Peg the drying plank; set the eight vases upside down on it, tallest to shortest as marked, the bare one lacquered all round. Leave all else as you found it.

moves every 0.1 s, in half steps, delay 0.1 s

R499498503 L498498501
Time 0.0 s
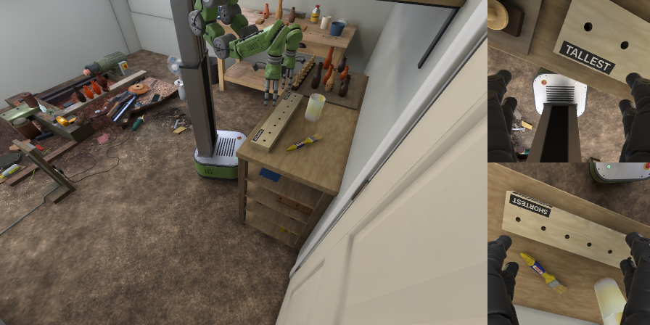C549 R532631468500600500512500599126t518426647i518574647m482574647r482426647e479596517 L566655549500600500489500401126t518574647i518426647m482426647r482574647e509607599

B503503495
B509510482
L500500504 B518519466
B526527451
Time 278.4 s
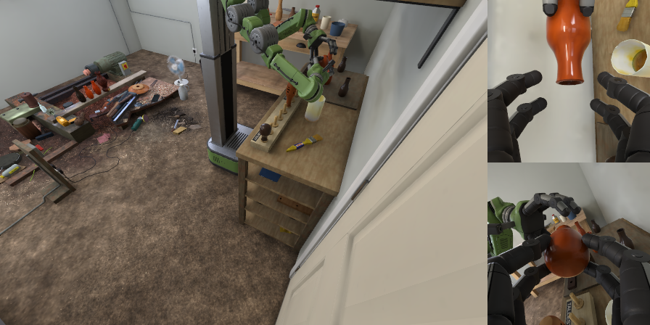C549 R593607491544500590578549462032t519474646i518522646m482523646r482473646e521579492 L605607515540548422456585530063t519541646i518461646m482464646r482536646e538611619

R476508482472494507500t499516494i501475490m501475490r501527490 L559524579533494502500t500498500
R473512485470494508500t499515495i501477491m501477491r501525491 L554526584533494502500
R471514485467492507500i501477491m501477491 L552526588533494502500
R469514485467492507500t499516494i501475490m501475490r501527490 L552524588533494502500
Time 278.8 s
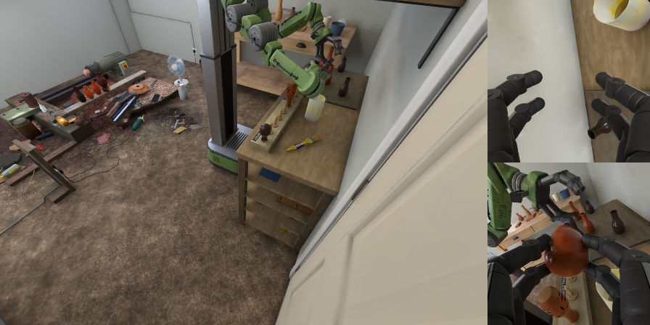C549 R588610486540520590578545456032t519474646i518522646m482523646r482473646e519576490 L618613532542565437454575547060t518538646i518462646m482462646r482537646e542608619

R467516486469492506500t499519493i501472488m501472488r501530488 L553524585536494503500
R464518486470492508500t499517494i501474489m501474489r501528489 L554524584536494503500
R461518480468492509500t499519493i501472488m501472488r501530488 L554526584535494501500
R458518478467492507500t499521492i501469486m501469486r501533486 L554526584535492501500
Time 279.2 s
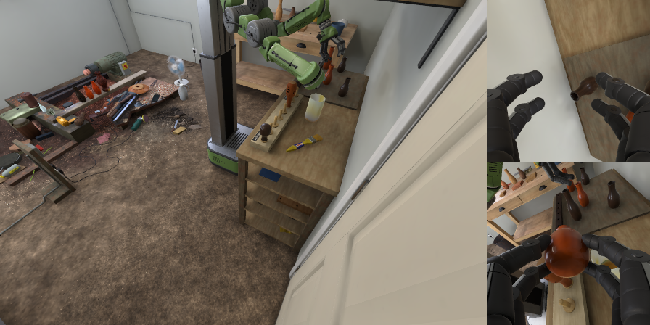C549 R581615482533542584578538451032t519474646i518522646m482523646r482473646e517573492 L630619551543580457451560563060t518538646i518462646m482462646r482537646e548605618

R454516476467492507500t499522492i501467485m501467485r501535486 L554524584533492502500
R451516475468492509500i501467485m501467485 L556524583533494502500e539492492
R451516475470492508500i501467485m501467485 L556524583535494501500e541494491
R450518473469490506500 L556526583535494501500e539492492
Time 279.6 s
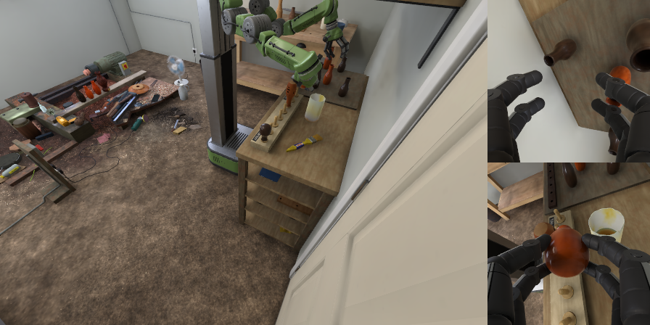C549 R571620475525564573579530447032t519474645i518522646m482522646r482474646e513571494 L642625570543588480447542573060t518538646i518462646m482462646r482537646e555603617

R449518471467492507500 L556526583535494501500e540490493
R450516473468492509500 L557526580535494501500
R451516475470492508500 L555526581535494501500
R453516474470492508500e483518523 L556526583535494501500e523492496
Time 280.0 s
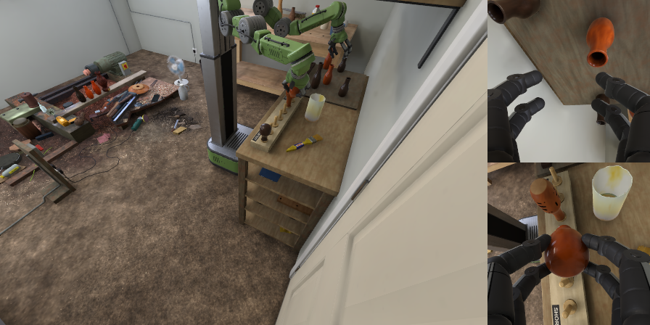C549 R560625468518580557581521445031t519474646i518522646m482522646r482474646e508573499 L655631589541591506443521580060t518538646i518462646m482462646r482537646e563601615

R453518474468492509500 L556526583531494501500
R453516474467492507500e483524526 L558526582525496500500e525490500
R453518474467492507500t499520493i501471487m501471487r501531487 L558526582515498498500
R454518476468492509500t499515495i501478491m501478491r501525491e482524529 L557526585
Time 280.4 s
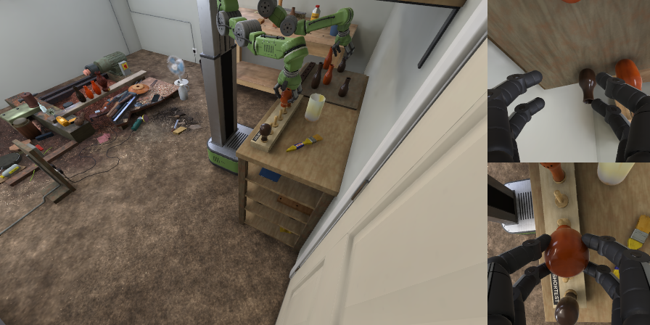C549 R549629461510592537583512446031t519474646i518522646m482522646r482474646e503578505 L668637607539588528440502580060t518538646i518462646m482462646r482537646e572598616

R455518477470492508500t499517494i501474489m501474489r501528489 L555526586
R458516475469494506500i501476490m501476490r501527490 L554526584
R463516480472494507500t499515495i501477491m501477491r501525491 L551522577
R468514484476494507500t499518494i501474489m501474489r501528489e488526523 L544520565e520488514
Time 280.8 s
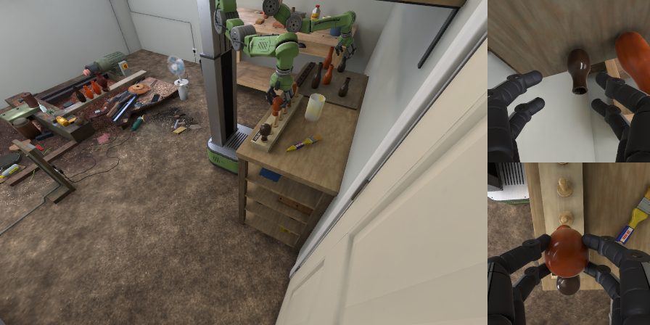C549 R539634455504599514586504449032t519474646i518522646m482523646r482473646e499586512 L680643626539587530439499580060t518538646i518462646m482462646r482537646e580596622

R474510487484496504500t499516495i501476491m501476491r501526491 L533514546
R482506492489498504500t499515495i501477491m501477491r501525491 L522508531
R491502496i501477491m501477491r501525491 L511502515
Ri501477491m501477491r501525491 L502500503
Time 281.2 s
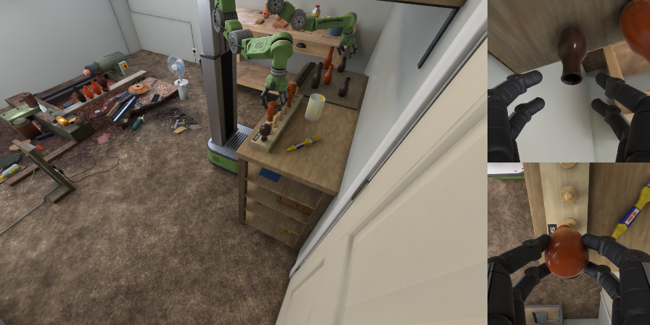C549 R534636451500600501587501451032t519474646i518522646m482523646r482473646e496590516 L688646637539587530440500580060t518538646i518462646m482462646r482537646e586593626

Ri501477491m501477491r501525491
Ri501477491m501477491r501525491
Ri501477491m501477491r501525491
Ri501477491m501477491r501525491
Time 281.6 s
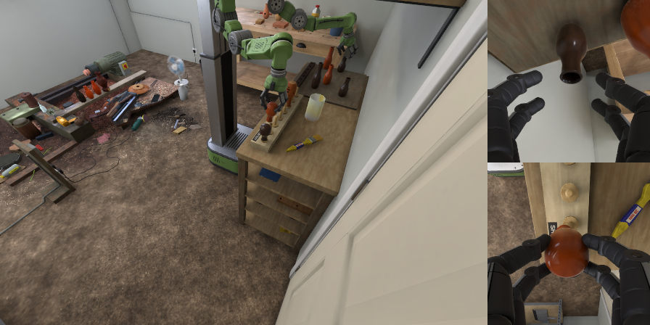C549 R534636451499600500587501451032t519474646i518522646m482523646r482473646e497591516 L689647638540587530440500580060t518538646i518462646m482462646r482537646e587592626

R497500499499500498500i501477491m501477491r501525491 L497498499
R499500498i501477491m501477491r501525491 L496500498
Ri501477491m501477491r501525491
Ri501477491m501477491r501525491
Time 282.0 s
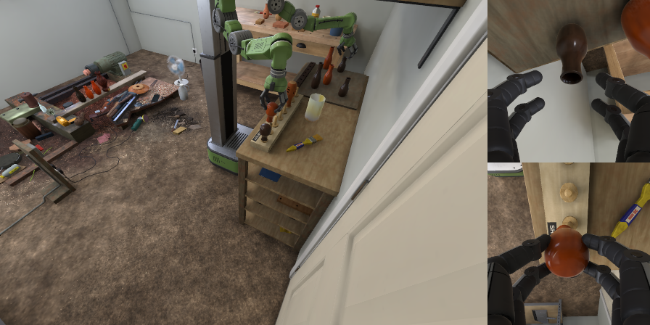C549 R534637451500600500587500451032t519474646i518522646m482523646r482473646e496591516 L688647637540587530440500580060t518538646i518462646m482462646r482537646e586593626

Ri501477491m501477491r501525491
Ri501477491m501477491r501525491
R498500501499500498500i501477491m501477491r501525491 L499504503e503482501
R499504498496500493500i501477491m501477491r501525491 L499514507e505484502
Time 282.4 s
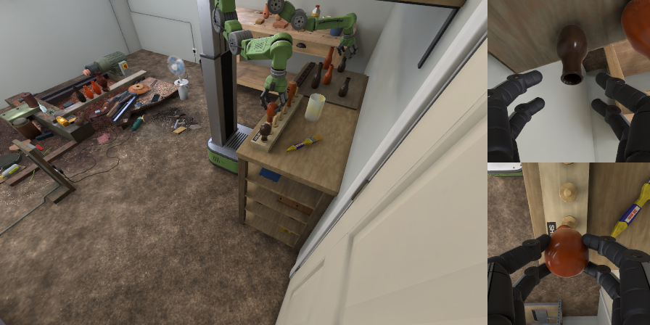C549 R534636451500600500587500451032t519474646i518522646m482523646r482473646e496591516 L688647637540587530440500580060t518538646i518462646m482462646r482537646e586593626

R498512497495500491500i501477491m501477491r501525491 L501528506
R499522498495500491500i501477491m501477491r501525491 L499548507
R499532498i501477491m501477491r501525491 L500552504
R500544500i501477491m501477491r501525491 L499556503
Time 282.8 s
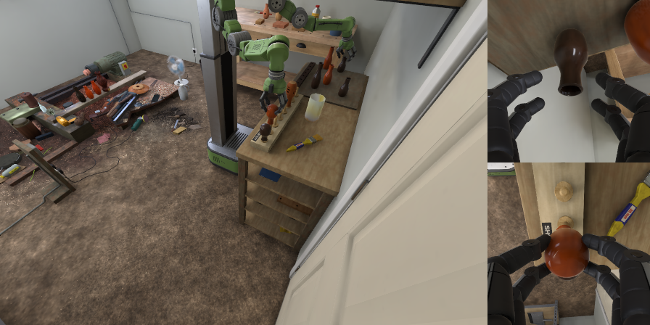C549 R534639450505600497587494451032t519474646i518522646m482523646r482473646e495593518 L689653638540587530440500580060t518538646i518462646m482462646r482537646e587591626

R500544500499500498500i502477491m502477491r502525491 L498550501t500495500i500505500m500505500r500495500
R498538501t499518494i501474490m501474490r501529489 L497540499
R496530500t500509498i501486496m501486496r501515496 L497528499t500495500i500505500r500495500
R497522502t500499500i500499500m500499500r500500501 L497520502t500495500i500505500m500505500r500495500
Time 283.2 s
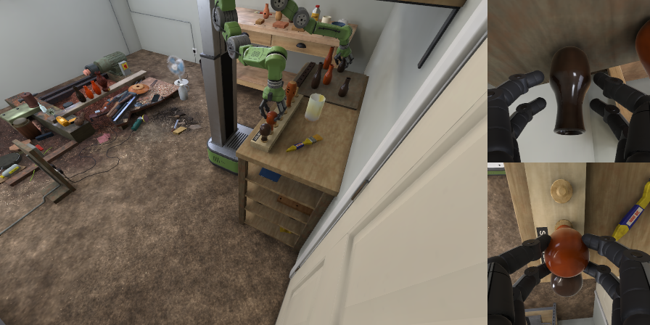C549 R535649450506600497587493451032t519474646i518522646m482522646r482473646e494597519 L689665639540587530440500580054t518535647i518465646m482465646r482534647e590590626

R498512501i500501500m500501500r500499500 L497514502t500495500i500505500m500505500r500495500
R498504501t500499500i500501500m500501500r500499500 L498504501t500495500i500505500r500495500
Rt500499500i500502500m500502500r500499500 Lt501500500i500504500m500504500r500495500
Rt500498500i500502500m500502500r500498500 Lt500501500i500505500m500504500r500495500
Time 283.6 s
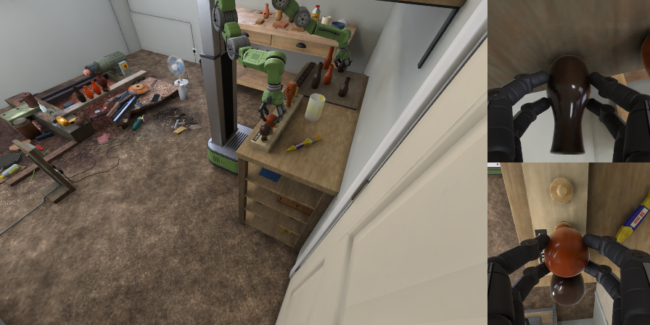C549 R535652450507600496587492451036t519472646i518524646m482525646r482471646e494598519 L689668639540587530440500580043t518529647i518470646m482470646r482529647e591590626

Rt499491500i500512500m500512500r500491500 Li500499500m500504500r500499500
Rt499486500i500517500m500517500r500487500 Lt500499500i500501500m500501500r500499500
Rt499490500i500513500m500512500r500491500 Lt500489498i500514497m500513497r500485496
Rt500497500i500506500r500497500 Lt500480493i500528490m500526490r500471489
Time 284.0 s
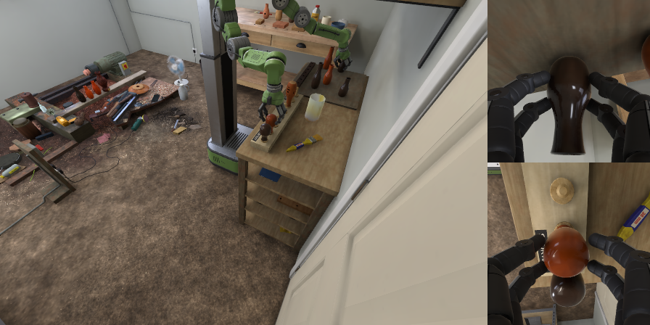C549 R535652450506600497587493451055t519463646i518534647m482534646r482463647e494598520 L689668639540587530440500580043t518530647i518471646m482472646r482528647e591590626

Rm500501500 Lt500475490i500536484m500535484r500463483
Lt500483494i500527490m500525490r500473489
Lt499486495i500525491m500522492r500475491
R498490501 L497490499
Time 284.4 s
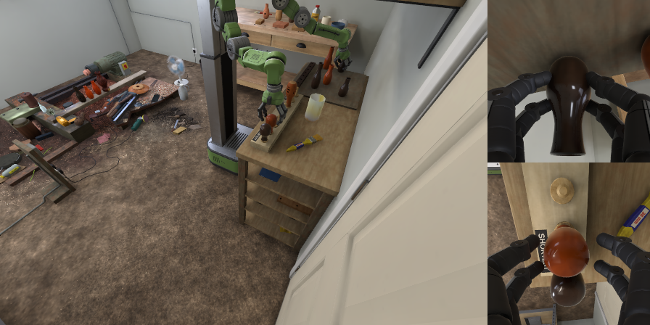C549 R535652450507600496587493451064t518460646i518540646m482540646r482460647e494598520 L689668639540587530440500580035t519525645i518474646m482475645r482525646e591590626

R498474501 L498476501
R501460502502500499500t500501500i500499500m500499500 L495460498496502500500
R503450505506500499500t500507500i500490499m500490499r500510499 L489448493491504500500
R507454512512502498500t500502500i500498500m500498500r500502500 L477444479486506503500t500484495i500526491m500524492r500473490
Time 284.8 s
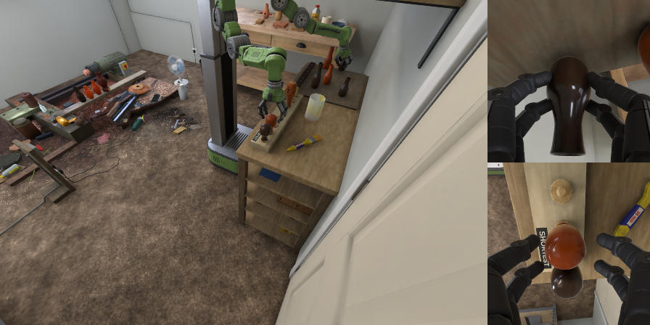C549 R535647450507600497587492451064t519460646i518540646m482540646r482460647e494597519 L689664638540587529440501580036t519526646i518474646m482475645r482525646e589591627

R516464521520506495500t500505499i500493499m500493499r500507499 L463440459478508506500t500481493i500530488m500527489r500470487
R528474533528508493500t500500501i500501500m500501500r500499500 L451442445472508507500t500479492i500533486m500531487r500467485
R539478545533508493500 L444446438469508506500t499478492i500534485m500532486r500465484
R547484554535508492500t500499501i500502501m500502501 L441450432467510507500
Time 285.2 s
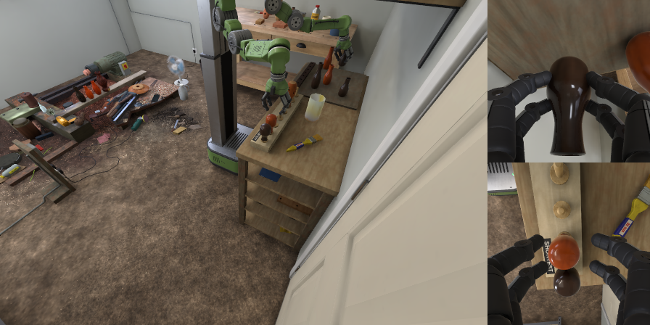C549 R539639455510599511585497448052t519465646i518534646m482533646r482466646e496589515 L682652630538592513444512582035t519525645i518474646m482476645r482525646e580595628

R549486557536508491500 L438452432467512507500i500534485e464512502
R550486559536508491500 L438454432467510507500e470514501
R551486561536508491500e510482490 L437456430468510509500e470506501
R551488561536508491500 L437460430466512510500
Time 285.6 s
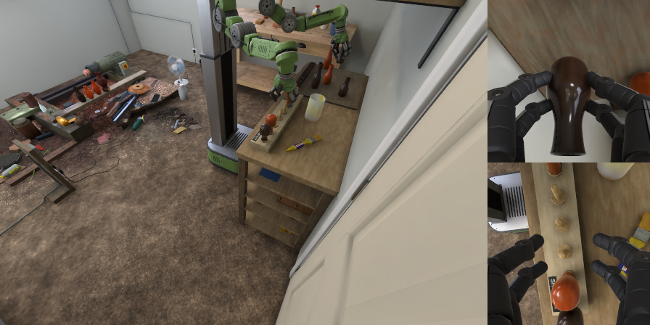C549 R550636468517592535582507443055t519464647i518536647m482536647r482465646e500581512 L669641615534593488450529581035t519525645i518474646m482476645r482525646e571598628

R549486557536508491500 L437460430465512508500
R548486556536508491500 L437462430465512508500
R546484557536508491500 L437464430464512509500
R547484558536508491500e517502493 L437466430464512509500
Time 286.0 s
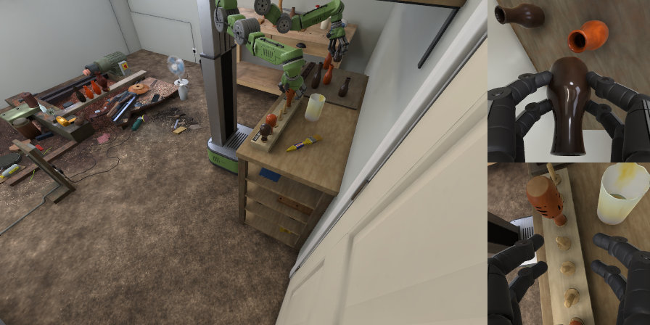C549 R562633481525578557579518441055t519464647i518536647m482536647r482465646e503577510 L655633599528589463454546577035t519525645i518474646m482476645r482525646e564599628

R548484556535510489500e514518497 L437470430464512509500
R548484556536510491500e513522499 L439472429464512509500
R546482557536508491500e514520501 L438474427464512509500
R545482555536508491500e514518504 L439478429464512509500
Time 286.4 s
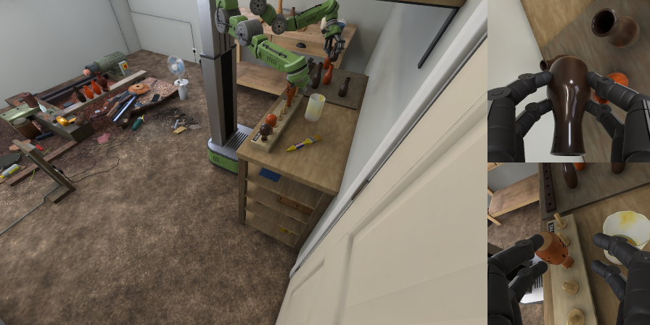C549 R573629494533558574577529443055t519464647i518536647m482536647r482465646e507579509 L641626582519578440458562566035t519525645i518474646m482476645r482525646e556601628

R545482555536510491500e513522507 L437482430463512507500e486508499
R545482555535510489500e510526510 L437486430464512509500e463506500
R546482557535508489500 L436488428464510509500e462510498
R546484557535508492500 L436492428463510507500
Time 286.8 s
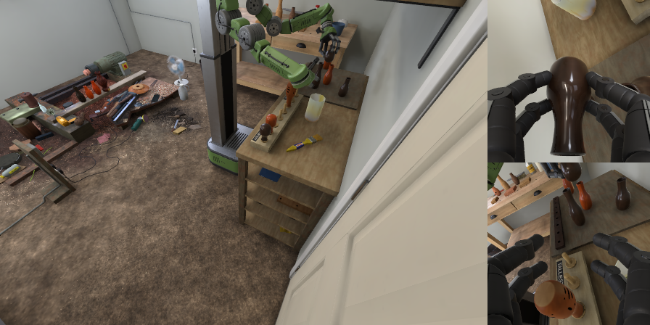C549 R584624506542534584575539447055t519464647i518536647m482536647r482465646e509584511 L628621566508560421459575552035t519525645i518474646m482476645r482525646e549603628

R546484557535510492500 L437494430463512507500
R539486553532508491500 L442496434465512508500
R532492549527506494500 L448500440470510508500
R525496541519506496500 L458502450475506505500
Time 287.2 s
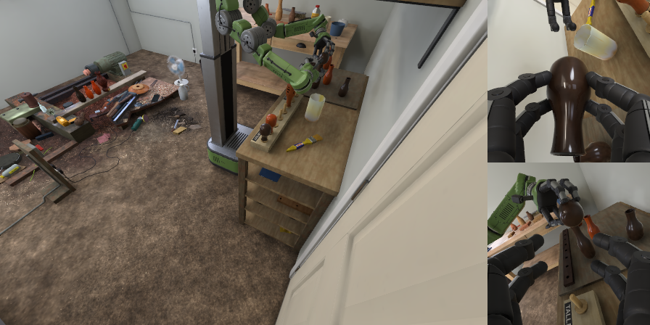C549 R594620518548509587575547454055t519464647i518536647m482536647r482465646e512588514 L614619550499538408458584535035t519525645i518474646m482476645r482525646e541606628

R519496533510504497500 L470502467481504504500
R511498524503502498500 L480500481489504501500
R502500512 Lt499485495i501527490m501524492r501473490
L497498499498500501500t499486496i501525491m501522493r501475491
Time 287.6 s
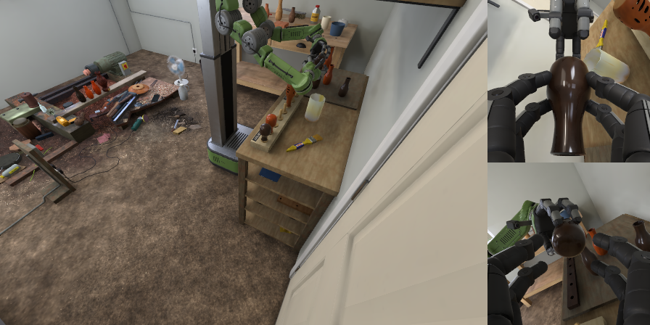C549 R599619526550500587575550457055t519464647i518536647m482536647r482465646e513590517 L607619542494525403457587525035t519525645i518474646m482476645r482525646e538608628

Li501525491m501522493r501475491
Li501525491r501475491
hold
hold
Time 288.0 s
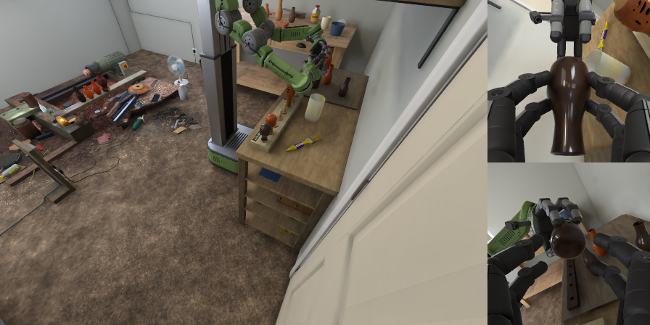C549 R599619526550500586575550456055t519464647i518536647m482536647r482465646e513590518 L607619542494524403457587524035t519526646i518474646m482475646r482525646e538608628

hold
hold
R504496511502498499500
R510494522502496499500t500503500i500497500m500497500r500502501
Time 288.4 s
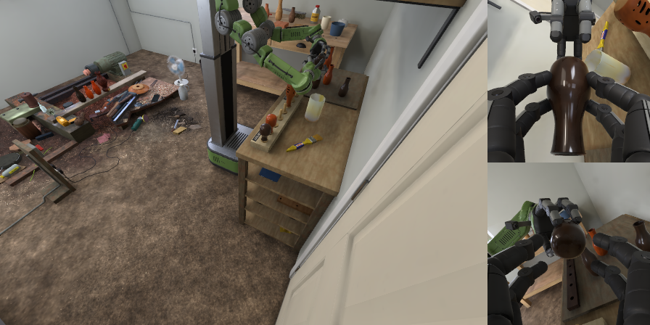C549 R599619526550500586575550456055t519464647i518536647m482536647r482465646e513590518 L607619542494524403457587524035t519526646i518474646m482475646r482525646e538608628

R514496529t500506500i500495500m500495500r500505501
R515498531i500495500m500495500r500505500
R514498529t500506500i500495500m500495500r500506500
R509498525t500506500i500495500m500495500r500506500
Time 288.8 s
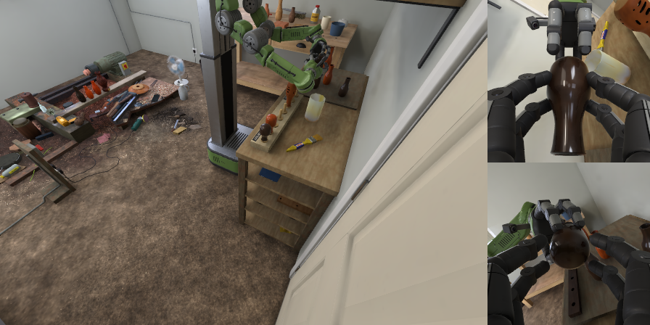C549 R602619531548500587576550458047t519469647i518532647m482532647r482468647e514590520 L607619542494524403457587524035t519526646i518474646m482475646r482525646e538608628

R503500514t500506500i500495500m500495500r500505500
Rt500506500i500495500m500495500r500506500
R498498501t500506500i500494500m500499500r500506500
Rt500505498i500493498m500494498r500507498
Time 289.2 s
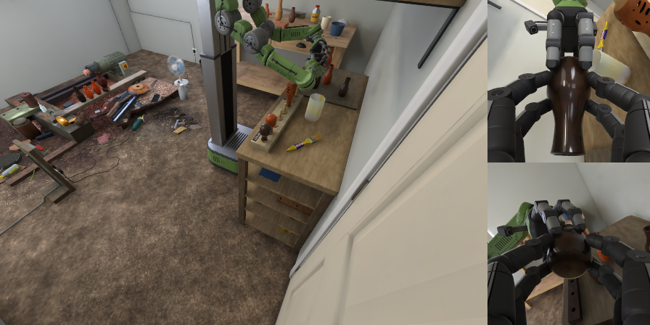C549 R604619535549499587576550458036t519476647i518527647m482527647r482474647e514591521 L607619542494524403457587524035t519526646i518474646m482475646r482525646e538608628

Rt500514495i500479493m500479493r500520493
Rt500522490i500467486m500466486r500532486
Rt500525489i500464483m500463484r500535483
hold
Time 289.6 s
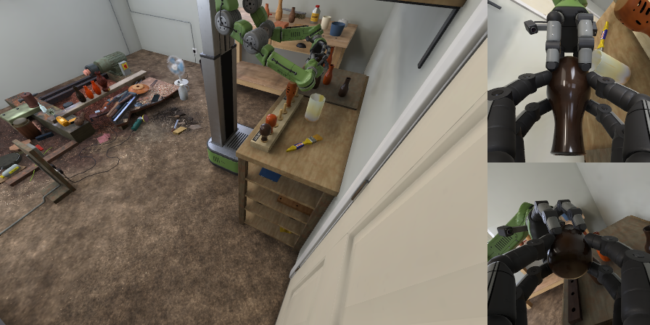C549 R604619535549499587576550458030t519478646i518525646m482525646r482476646e514591521 L607619542494524403457587524035t519526646i518474646m482475646r482525646e538608628

Rm500465484
Ri500466484
Lt500489497i501519494m501517495r501481494
R498496501 Lt500496499i500507499m500506499r500493499
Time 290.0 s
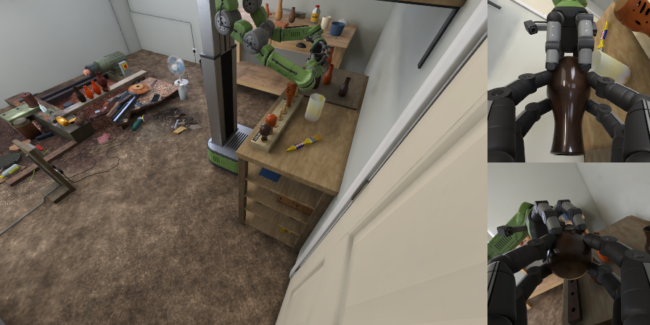C549 R604619535549500587576550458029t519479646i518524646m482525646r482476646e514591521 L607619542494524403457587525035t519526646i518474646m482475646r482525646e538608628

L498496501t500501500i500499500m500499500r500501500
R498496501 Lt500501500i500499500m500499500r500501500
Lt500502500i500499500m500499500r500501500
L498498501t500502500i500498500m500498500r500502500
